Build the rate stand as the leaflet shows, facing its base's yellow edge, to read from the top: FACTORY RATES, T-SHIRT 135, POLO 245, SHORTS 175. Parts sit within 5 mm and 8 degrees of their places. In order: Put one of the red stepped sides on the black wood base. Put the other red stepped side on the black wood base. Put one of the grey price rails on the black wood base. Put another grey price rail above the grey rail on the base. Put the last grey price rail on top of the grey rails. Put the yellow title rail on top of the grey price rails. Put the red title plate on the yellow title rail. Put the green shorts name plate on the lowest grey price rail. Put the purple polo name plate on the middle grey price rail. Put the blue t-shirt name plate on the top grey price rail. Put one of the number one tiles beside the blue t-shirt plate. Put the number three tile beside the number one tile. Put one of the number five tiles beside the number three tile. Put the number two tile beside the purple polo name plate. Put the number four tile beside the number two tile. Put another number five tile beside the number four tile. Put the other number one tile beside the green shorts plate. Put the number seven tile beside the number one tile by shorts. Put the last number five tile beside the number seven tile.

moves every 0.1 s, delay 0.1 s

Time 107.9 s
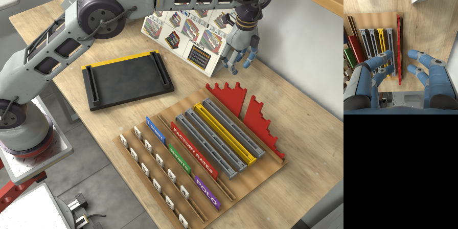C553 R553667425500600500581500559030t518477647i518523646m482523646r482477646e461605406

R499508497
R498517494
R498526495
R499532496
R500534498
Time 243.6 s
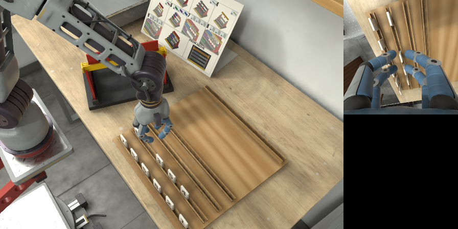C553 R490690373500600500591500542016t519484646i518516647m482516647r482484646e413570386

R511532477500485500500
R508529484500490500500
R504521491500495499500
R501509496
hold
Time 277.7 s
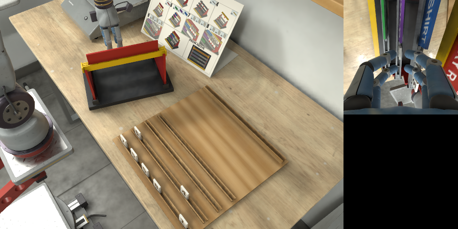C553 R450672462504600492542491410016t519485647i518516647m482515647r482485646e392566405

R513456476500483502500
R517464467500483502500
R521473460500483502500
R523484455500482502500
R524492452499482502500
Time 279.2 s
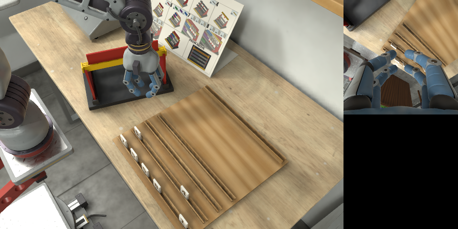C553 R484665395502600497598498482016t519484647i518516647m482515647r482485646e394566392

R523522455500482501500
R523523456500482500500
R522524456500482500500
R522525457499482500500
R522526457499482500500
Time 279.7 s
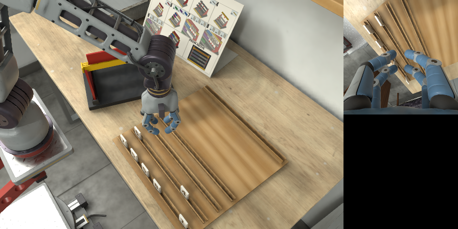C553 R497678368501600498598500519016t519484647i518516647m482515647r482485646e415571384

R521527458500482500500
R521528458501482500500
R521529459500482500500
R520531461500483500500
R518532464500484500500
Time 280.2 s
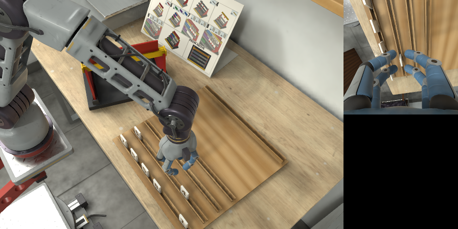C553 R509694346500600500586500550016t519484647i518516647m482515647r482485646e433581372

R514529473500489500500
R509524483500495500500
R504513492
R501504497
R500500500
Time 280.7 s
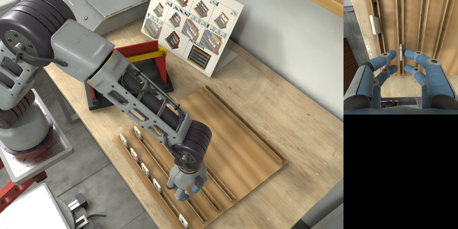C553 R513704337500600500581500559016t519484647i518516647m482515647r482485646e440588366

hold
R500501501
R500505501
R500510502
R500511501
R500510500
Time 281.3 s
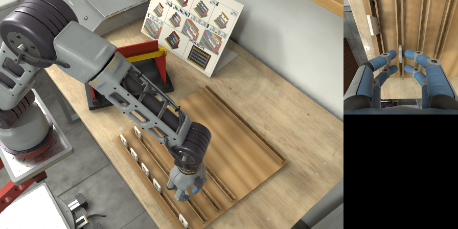C553 R513707338500600500581500559016t519484647i518516647m482515647r482485646e442589366

R500509500
R500508500
R500505500
hold
hold
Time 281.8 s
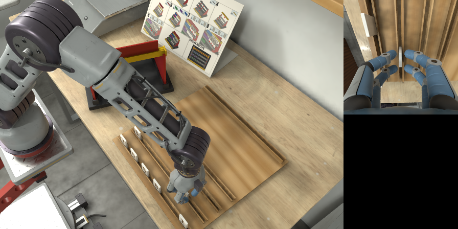C553 R513711338500600500581500559016t519484647i518516647m482515647r482485646e443590365

Rt500502500i500498500m500498500r500501500
Rt500505500i500495500m500495500r500504500
Ri500495500
Rt500505500i500495500m500495500r500504500
Rt500505500i500495500m500495500r500505500
Rt500505500i500495500m500495500
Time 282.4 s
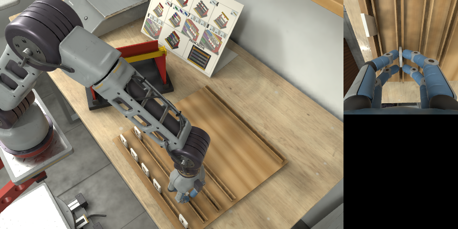C553 R513711338500600500581500559004t519491647i518511647m482509647r482490646e443590365

Rt500499500i500499500m500495500r500505500
Rt500502499i500497499m500498500r500502500
Rt500507497i500491496m500494497r500506497
Rt500512495i500486493m500488493r500511494
Rt500513494i500481491m500484491r500515492
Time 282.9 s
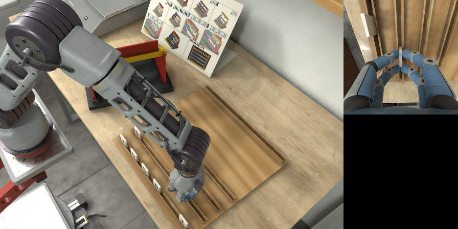C553 R513711338500600500581500559002t519492647i518509647m482506646r482494646e443590365

hold
hold
R500490501
R498478503500501499500
R493469511499505499500
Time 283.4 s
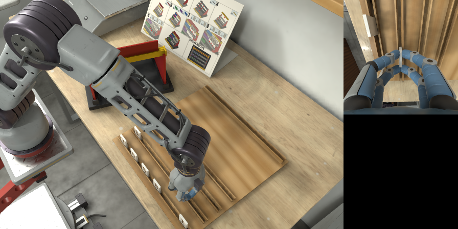C553 R513706338500600500581500558001t519492647i518509647m482505646r482494645e441588366

R487465521500509499500
R482463530500513499500
R479464534500516499500
R477465537500517499500
R477466537501517499500
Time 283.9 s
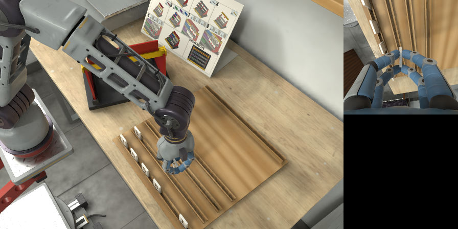C553 R503687354503600499593498537001t519492647i518509647m482505646r482494645e424575377

R477467538501517499500
R476469539501517499500
R475469540501517498500
R476470539501517498500
R476471540501518499500
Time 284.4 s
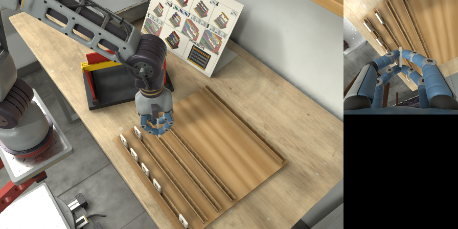C553 R490670375506600499600494506001t519492647i518509647m482505646r482494645e401567387

R475473541501518499500
R474474541501517499500
R474474541502517498500
R474476542502517498500
R474477543502517499500
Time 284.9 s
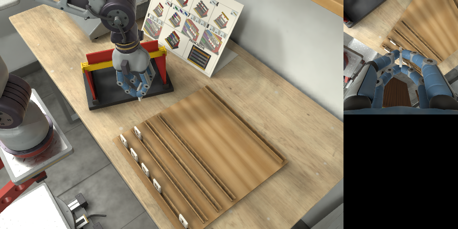C553 R476656397509600498596490473001t519492647i518509647m482505646r482494645e380565391

R474479544502517499500
R473481545502517498500
R473483545502517498500
R473486546503517499500
R472490547503517499500
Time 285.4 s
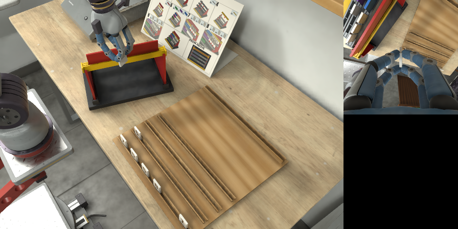C553 R461646422512599497582488444001t519492647i518509647m482505646r482494645e369565386

R472494547502517498500
R472501547502517498500
R472508547503517499500
R473518545503517499500
R476528541503517498500
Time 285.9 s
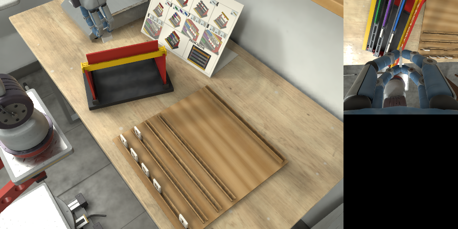C553 R446648446515599496560488421001t519492647i518509647m482505646r482494645e372565383

R481538534503517498500
R484545526504517498500
R489550518504516498500
R493551511503514499500
R497544506502509499500
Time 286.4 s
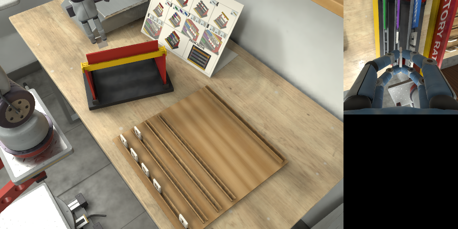C553 R438672459518598496533490406001t519492647i518509647m482505646r482494645e381565393

R498532503502505499500
R499517501501502500500
R500506500
hold
hold
R501503501500498500500
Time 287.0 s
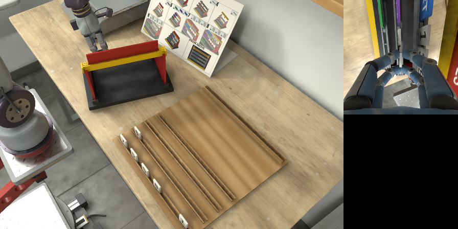C553 R438681460518598497528492405001t519492647i518509647m482505646r482494645e384565397

R502507502
R502509501500498500500
R501507500
R498505499
R497503499
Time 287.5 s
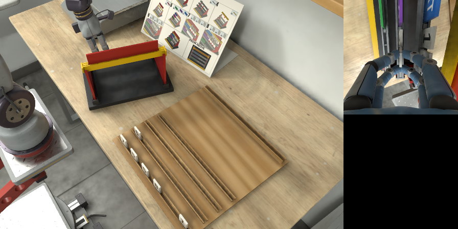C553 R438684460518598497531492405001t519492647i518509647m482505646r482494645e385565399

R499502500499500504500
R503503501497500509500
R506505502497500511500
R506505502497500509500
R504505501498500505500
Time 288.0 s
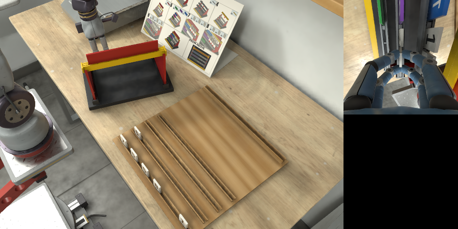C553 R439686460506600494532492406001t519492647i518509647m482505646r482494645e390566405

R502504501
Rt500513494i501483492
hold
hold
Rt500506498i500491497m500493497r500507497
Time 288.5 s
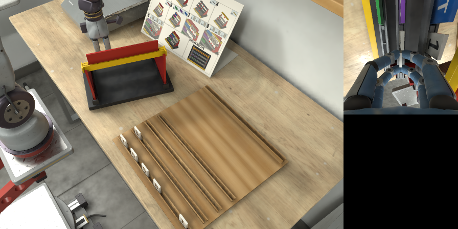C553 R440687460503600492532492406000t519493647i518509647m482505646r482494645e392567407

Rt500499500i500499500m500499500r500501500
Ri500501500m500501500r500499500
hold
Rt500500499i500501499m500501499r500499499
Rt500499500
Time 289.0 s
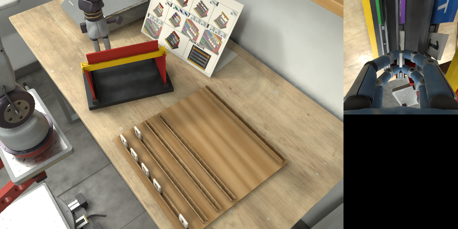C553 R440687461504600492532492406005t519491647i518511647m482507646r482492646e392567407

Rt500495500i500504500m500505500r500496500
Rt500495500i500504500m500506501r500495501
Ri500503500
Rt500499500i500501500r500497501
R500494500t500499500i500501500m500503500r500497500
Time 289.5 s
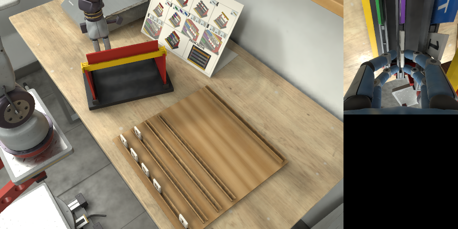C553 R440687460503600492532492406014t519486647i518515647m482513646r482487646e392567407

R500483500500499501500r500497500
R501470498500495501500m500502500
R501460496500489501500
R502455493500485501500
R505457489500483502500
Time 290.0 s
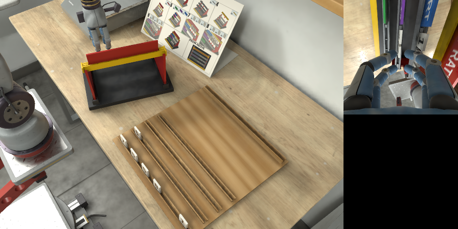C553 R440671459503600493546493411015t519485647i518516647m482515646r482484646e385565398

R508462482500481502500
R509467474500481502500
R511475467500481502500
R514485463500481501500
R515494460500481501500
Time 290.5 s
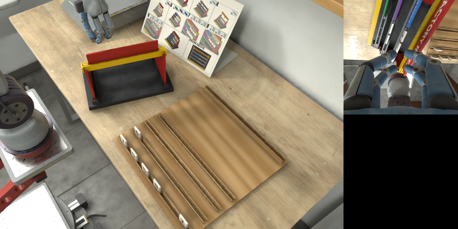C553 R446655444502600495574495433015t519485647i518516647m482515646r482484646e376565388

R514501459499481501500
R514507459499481501500
R515512459500481501500
R515515460500481501500
R514517461500481501500
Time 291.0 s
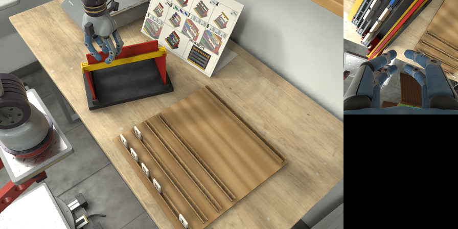C553 R454659422501600497593498462015t519485647i518516647m482515646r482484646e372565387

R513519462500481501500
R513521463500481500500
R513523464500481500500
R513524465500481500500
R513525465500481500500
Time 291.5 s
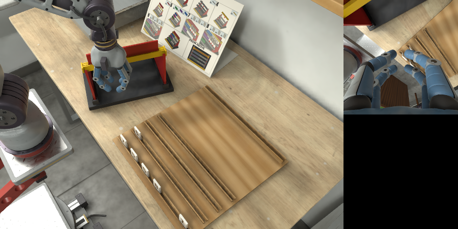C553 R461671402501600498600499497015t519485647i518516647m482515646r482484646e377565390

R512526465499481501500
R512527466499481501500
R512527468500481500500
R512528468500481500500
R511530469500481500500
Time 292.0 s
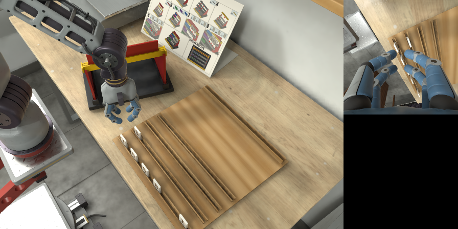C553 R467685384500600499595500532015t519485647i518516647m482515646r482484646e392566390

R511531470500481500500
R510532471500481500500
R509531476500484500500
R506528483500490500500
R503520490500495500500
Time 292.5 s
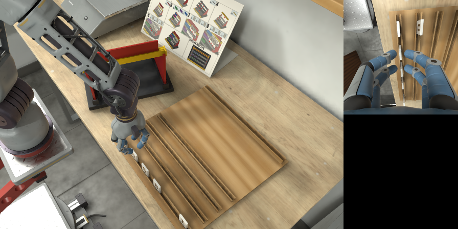C553 R472702370500600500581500558015t519485647i518516647m482515646r482484646e410570384

R501509496
hold
hold
hold
R500507502
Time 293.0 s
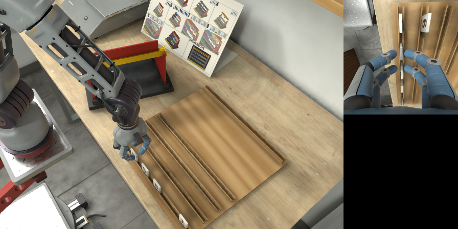C553 R473704369500600500581500559015t519485647i518516647m482515646r482484646e412570383

R500514503500501499500
R500516502
R500513500
R500508500
hold
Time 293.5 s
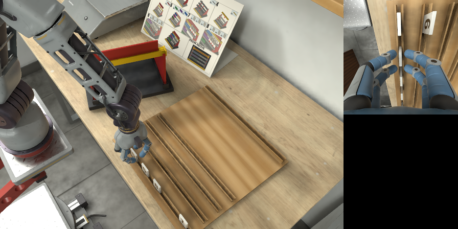C553 R473711370500600500581500559015t519485647i518516647m482515646r482484646e417572382

hold
Rt500502500i500498500m500499500r500501500
Rt500505500i500495500m500495500r500504500
Ri500495500
Rt500505500i500494500m500495500r500504500
Rt500505500i500494500m500495500r500504500
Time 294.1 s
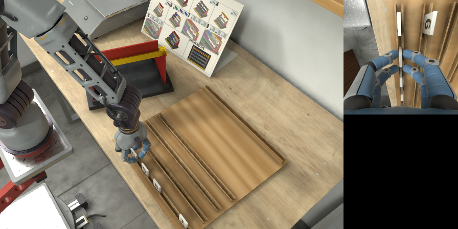C553 R473711370501600500581500559005t519490647i518511647m482511647r482488646e417572382

Rt500503500i500494500m500495500r500504500
Rt500500499i500499499m500495500r500505500
Rr500505500
Rt500503499i500496499m500499500r500501500
Rt500507498i500489497m500493497r500506497
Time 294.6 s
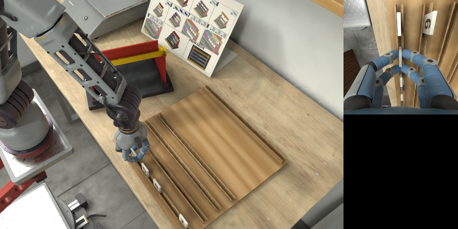C553 R473711370501600500581500559004t519490647i518510647m482506647r482493647e417572382

Rt500511496i500484494m500488494r500511494
Rt500508497i500488495m500491495r500508496
Rt500509496i500488494m500491495r500508496
Rt500510496i500486494m500489495r500510496
Ri500486493r500510495
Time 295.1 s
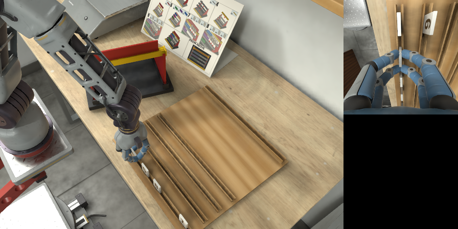C553 R473711370501600500581500559001t519491647i518508647m482505646r482493646e417572382

Ri500485493
Rm500488494r500511495
R500498500t499511495
R500488500i500484493
R500476501500502500500m500487494
R498464505500508499500t500511495i500484492r500512494
R495457510500514499500
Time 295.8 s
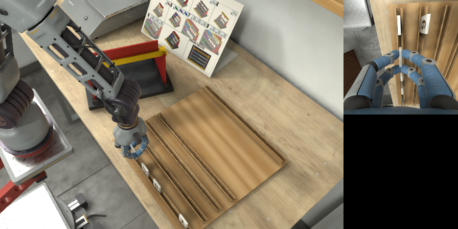C553 R472701371501600500584499554001t518491647i518508647m482505646r482493646e409569384

R491455516500517499500
R490458520500519499500t500512494i500482491m500486492r500513493
R488460524500519498500t500513494i500481491m500485492r500514493
R487462527500519498500
R485464530501519499500
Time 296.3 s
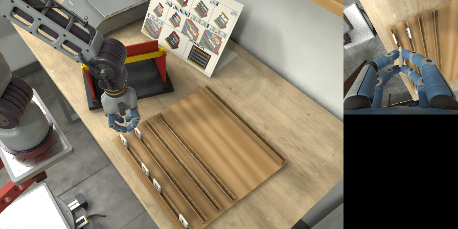C553 R466678382505600499597496523000t519492647i518508647m482504646r482494645e384565390

R484466531501519499500
R483468532501519498500
R483470534501520498500
R483472536502520498500
R482474537502519498500
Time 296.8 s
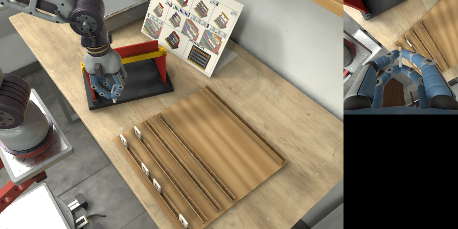C553 R457661400508600498599492487000t519492647i518508647m482504646r482494645e365566388

R481477538502519499500
R481479539502519499500
R480481540502519498500
R479484541502519498500
R479489543503519498500
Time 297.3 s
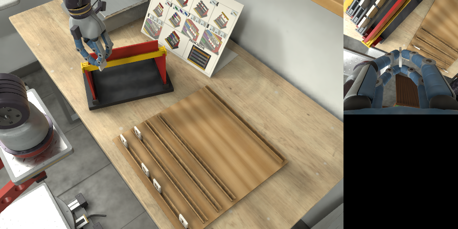C553 R446650421511599497587489453000t519492647i518508647m482504646r482494645e358567379

R479493544503519498500
R479499544503519499500
R479506543503519499500
R480515541503519498500
R481524538503519498500
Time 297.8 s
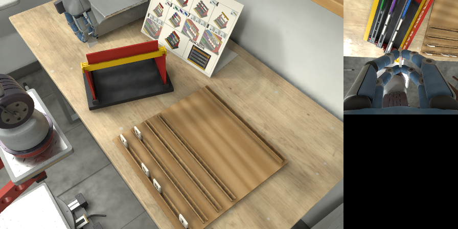C553 R435651444514599497565488425000t519492647i518508647m482504646r482494645e366566376

R485533532503519498500
R488540525503519498500
R491545518503519498500
R494546511504518498500
R497541506503513499500
